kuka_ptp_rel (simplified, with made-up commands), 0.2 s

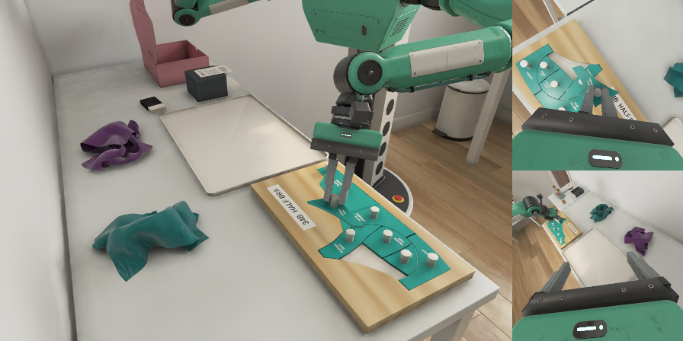R joints 63 50 -21 132 -99 94 32, 501 -207 382, 60 49 -64, 59 -81 -7, 110. L joints 83 49 -89 85 -119 70 64, 755 366 96, 45 15 -88, 38 -92 4, 15. Torso joints 565. Base. Camera 1219 616 501, -60 -57 -56, -67 74 -3

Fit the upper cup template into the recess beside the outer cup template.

L: PTP_REL {A1 -0.26, A2 0.07, A3 0.49, A4 -4.68, A5 -1.00, A6 1.17, A7 3.15}
L: GRIP(12.6)
